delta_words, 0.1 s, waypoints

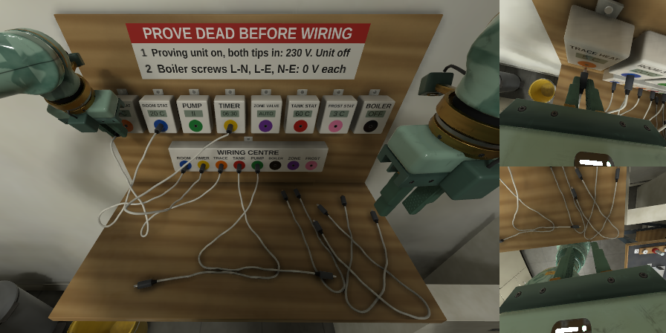R 205 226 194, -2 99 14, 100 1 8, 32. L -312 252 442, 1 85 53, 100 -2 1, 13. Base. Head 0 39. Camera 591, 0 63 78, 100 0 0

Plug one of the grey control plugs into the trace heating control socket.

R near 1 L away 16 tipaway 0 close 13 B500500500 E501500
